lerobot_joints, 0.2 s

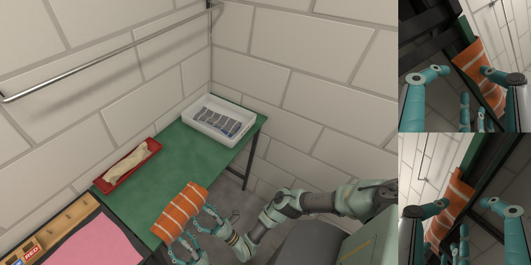R joints 35 11 -110 58 -33 -122 -1, 513 -80 757, 90 5 44, 44 2 -90, 62, tips 0 -39 147, 34 20 147, -34 19 146. L joints 21 8 -76 53 -74 -98 -12, 514 64 748, 90 -4 44, -44 2 90, 62, tips 0 39 147, 34 -20 146, -34 -20 146. Torso joints 348. Base. Camera 260 215 1625, 45 -53 -72, -78 -62 -3
{"right_j1.pos": 35.0, "right_j2.pos": 11.4, "right_j3.pos": -109.9, "right_j4.pos": 58.1, "right_j5.pos": -33.2, "right_j6.pos": -122.0, "right_j7.pos": -0.7, "right_grip.pos": 44, "right_thumb_x.pos": 0.0, "right_thumb_y.pos": -39.2, "right_thumb_z.pos": 146.8, "right_index_x.pos": 34.0, "right_index_y.pos": 19.6, "right_index_z.pos": 146.6, "right_middle_x.pos": -34.1, "right_middle_y.pos": 19.2, "right_middle_z.pos": 146.5, "left_j1.pos": 21.0, "left_j2.pos": 8.5, "left_j3.pos": -76.5, "left_j4.pos": 52.8, "left_j5.pos": -73.9, "left_j6.pos": -97.8, "left_j7.pos": -11.9, "left_grip.pos": 44, "left_thumb_x.pos": 0.0, "left_thumb_y.pos": 38.9, "left_thumb_z.pos": 146.7, "left_index_x.pos": 33.6, "left_index_y.pos": -19.6, "left_index_z.pos": 146.5, "left_middle_x.pos": -34.1, "left_middle_y.pos": -19.5, "left_middle_z.pos": 146.4, "t1.pos": 348.3, "forward.pos": 0.0, "left.pos": 0.0, "turn_left.pos": 0.0}

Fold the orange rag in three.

{"right_j1.pos": 35.3, "right_j2.pos": 10.6, "right_j3.pos": -109.7, "right_j4.pos": 55.6, "right_j5.pos": -33.6, "right_j6.pos": -121.3, "right_j7.pos": 0.4, "right_grip.pos": 44, "right_thumb_x.pos": 0.0, "right_thumb_y.pos": -39.8, "right_thumb_z.pos": 146.5, "right_index_x.pos": 33.9, "right_index_y.pos": 19.7, "right_index_z.pos": 146.7, "right_middle_x.pos": -34.4, "right_middle_y.pos": 19.5, "right_middle_z.pos": 146.5, "left_j1.pos": 21.9, "left_j2.pos": 7.3, "left_j3.pos": -76.0, "left_j4.pos": 49.6, "left_j5.pos": -74.5, "left_j6.pos": -98.4, "left_j7.pos": -9.6, "left_grip.pos": 44, "left_thumb_x.pos": 0.0, "left_thumb_y.pos": 39.5, "left_thumb_z.pos": 146.0, "left_index_x.pos": 34.3, "left_index_y.pos": -19.6, "left_index_z.pos": 146.1, "left_middle_x.pos": -33.9, "left_middle_y.pos": -19.5, "left_middle_z.pos": 146.4, "t1.pos": 348.3, "forward.pos": 0.0, "left.pos": 0.0, "turn_left.pos": 0.0}
